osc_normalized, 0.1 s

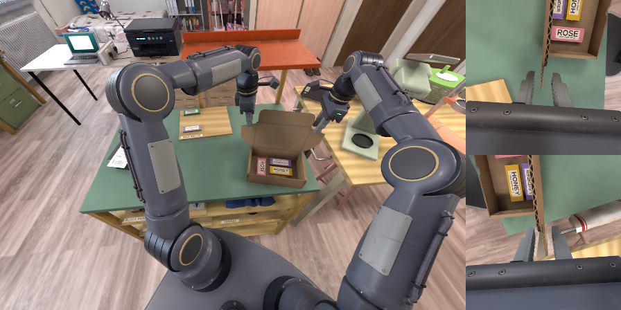R 602 -49 219, -4 13 -99, 96 29 0, 25. L 525 192 220, 4 -13 -99, -96 -29 0, 25. Base. Camera 41 33 649, 56 27 -79, 43 -90 0

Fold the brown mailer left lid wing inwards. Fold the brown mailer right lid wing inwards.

[-0.004, 0.003, -0.046, 0.000, 0.000, 0.000, 0.55, -0.001, 0.000, -0.050, 0.000, 0.002, 0.013, 0.54, 0.000, 0.000, 0.000]
